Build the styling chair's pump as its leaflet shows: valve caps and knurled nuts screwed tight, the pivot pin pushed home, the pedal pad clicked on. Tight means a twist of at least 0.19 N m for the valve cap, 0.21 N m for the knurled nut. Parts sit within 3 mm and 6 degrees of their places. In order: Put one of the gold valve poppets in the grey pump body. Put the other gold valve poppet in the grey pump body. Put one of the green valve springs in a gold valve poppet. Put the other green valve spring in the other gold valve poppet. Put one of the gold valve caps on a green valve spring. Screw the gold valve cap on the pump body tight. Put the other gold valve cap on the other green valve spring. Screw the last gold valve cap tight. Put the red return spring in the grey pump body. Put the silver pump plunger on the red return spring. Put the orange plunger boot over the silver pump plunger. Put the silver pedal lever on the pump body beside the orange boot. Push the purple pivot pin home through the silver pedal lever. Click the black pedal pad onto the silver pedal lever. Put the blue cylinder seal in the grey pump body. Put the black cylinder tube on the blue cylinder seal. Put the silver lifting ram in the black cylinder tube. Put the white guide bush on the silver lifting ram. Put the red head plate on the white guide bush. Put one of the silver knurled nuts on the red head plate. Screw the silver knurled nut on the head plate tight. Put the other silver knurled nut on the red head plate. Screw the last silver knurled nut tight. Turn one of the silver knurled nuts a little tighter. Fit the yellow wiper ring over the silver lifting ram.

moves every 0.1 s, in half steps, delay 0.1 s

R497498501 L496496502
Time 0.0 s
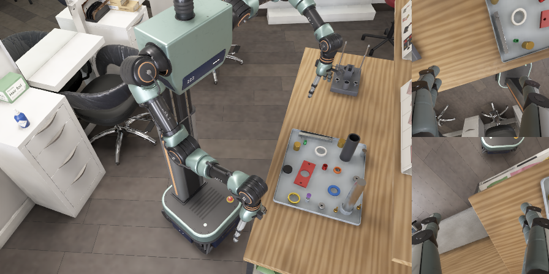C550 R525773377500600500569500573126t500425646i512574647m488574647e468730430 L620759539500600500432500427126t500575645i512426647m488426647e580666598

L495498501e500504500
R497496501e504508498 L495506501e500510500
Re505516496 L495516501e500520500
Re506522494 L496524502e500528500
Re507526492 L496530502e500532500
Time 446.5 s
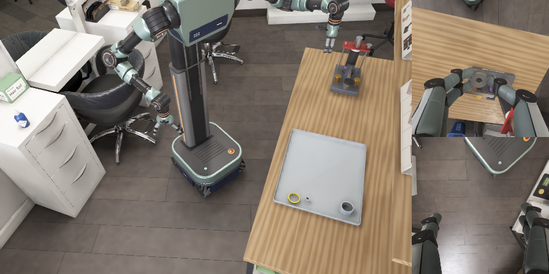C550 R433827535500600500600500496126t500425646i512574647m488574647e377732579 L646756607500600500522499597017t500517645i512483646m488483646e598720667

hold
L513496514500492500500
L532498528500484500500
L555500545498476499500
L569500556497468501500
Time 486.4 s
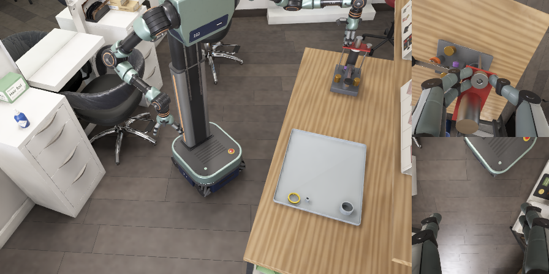C550 R432827535500600500600500496126t500425646i512574647m488574647e377732579 L679764633499600500502500600025t500522645i512480646m488480646e604714658

L497496501500462500500t500501500i500504500m500499500
L497498501t500496498i500503499m500504498
Lt500487495i500509497m500511496
Lt500485494i500509496m500512496
L499496502501528498500t500486495
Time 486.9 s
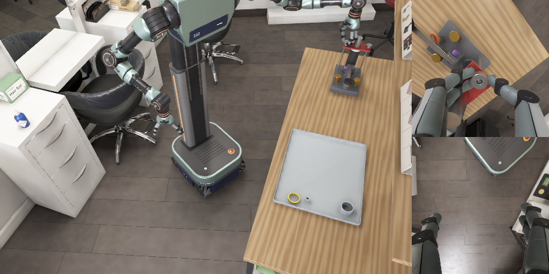C550 R432827535500600500600500496126t500425646i512574647m488574647e377732579 L678764633499600500464500593019t500519645i512483646m488482646e604714659

L499496502501574498500i500509496
L499496502500604500500i500509497m500511496
L500496500500612500500t500487495i500510497
L498496499500614500500
L498496499500616500500
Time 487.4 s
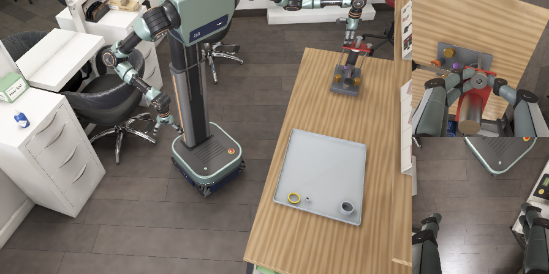C550 R433827535500600500600500496126t500425646i512574647m488574647e377732579 L679764633500600500528500596017t500518644i512484646m488483646e604714658

L498496499500612500500
L498496499500612500500t500486494i500511496m500511496
L497496498500602500500t500491497i500507498m500507498
L496496500500558500500t500498499i500502499m500501499
L496496502500514500500t500501500i500499500m500498500
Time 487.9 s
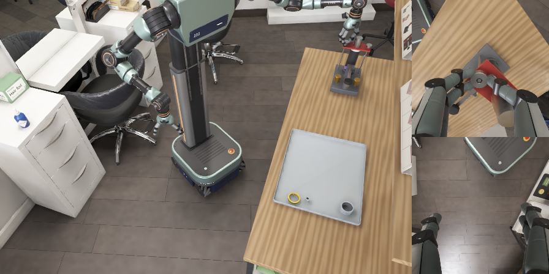C550 R433827535500600500600500496126t500425646i512574647m488574647e377732579 L679764632500600500597500526017t500518644i512483646m488485646e604714658

L496496502500494500500t500502500i500499500m500495501
Lt500503500i500498500m500495501
Lm500496500
Li500498500m500497500
Lt500501500i500497500m500497500
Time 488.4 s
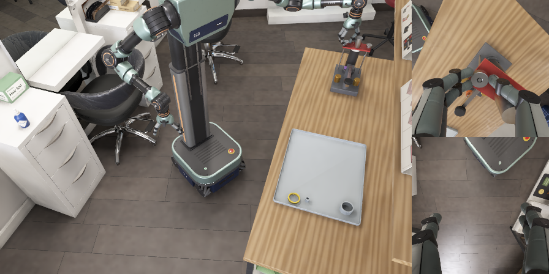C550 R432827535500600500600500496126t500425646i512574647m488574647e377732579 L679764632500600500598500522024t500522645i512480646m488480646e605714657

L497498501500486500500t500501500
L497496501501446498500t500502500i500498500m500498500
L496496502499408497500
L495496504498392499500i500499500
L495496504498402499500
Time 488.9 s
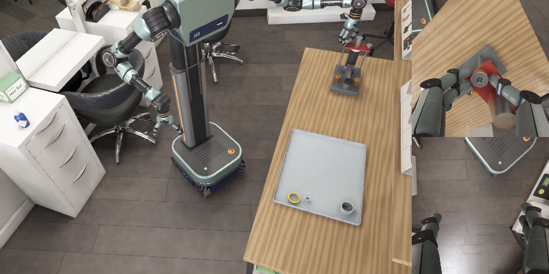C550 R432827535500600500600500496126t500425646i512574647m488574647e377732579 L679764632500600500583499556029t500524645i512477646m488477646e604714658

L497496501500444500500
L497496501500482500500
L498498499500498500500
L497498501
Lt500496500i500505500m500504500
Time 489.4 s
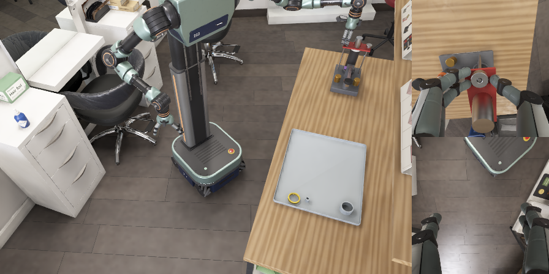C550 R432827535500600500600500496126t500425646i512574647m488574647e377732579 L679764633500600500550500587030t500524645i512477647m488477646e604714659

hold
Li500505500
Lt500496500i500505500m500504500
Li500505500m500504500
Lt500501500i500505500
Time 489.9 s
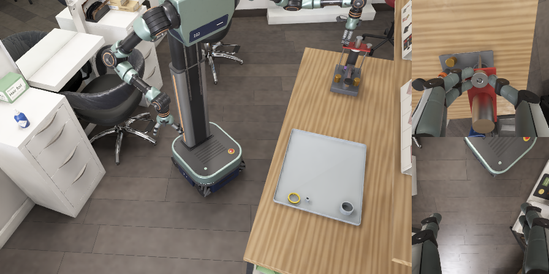C550 R432827535500600500600500496126t500425646i512574647m488574647e377732579 L679764633500600500550500587022t500521645i512482647m488481646e604714659

L497496501500502500500t500495498i500504498m500504499
L497498501500512500500t500484494i500511495m500511496
L499498502500522500500t500475489i500518492m500517493
L499496502500526500500t500475488i500518492m500518492
L498496499500526500500t500475488i500519492m500519492
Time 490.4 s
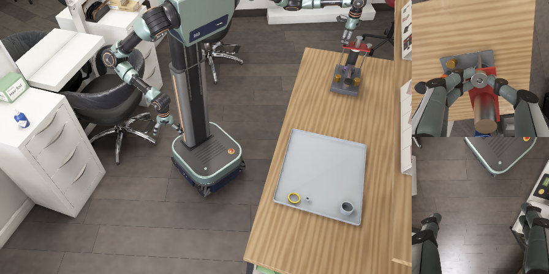C550 R432827535500600500600500496126t500425646i512574647m488574647e377732579 L679764633500600500557500582017t500518645i512484646m488483646e604714658

L498496499500526500500i500520492
L498496499500526500500
L498496499501520498500
L497496501501512498500
L496496502500510500500i500522490m500516493
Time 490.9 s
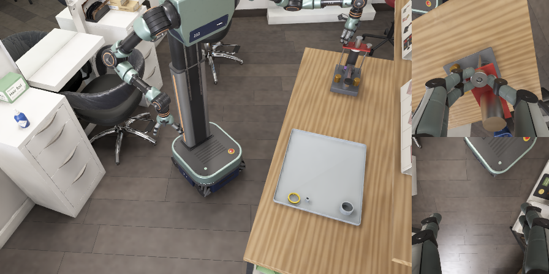C550 R433827535500600500600500496126t500425646i512574647m488574647e377732579 L679764632500600500573500568016t500518645i512483647m488485646e604714658

L496496502498510499500
L496496502498510499500
L496496502500510500500
L496496502500516500500
L496496502501524498500
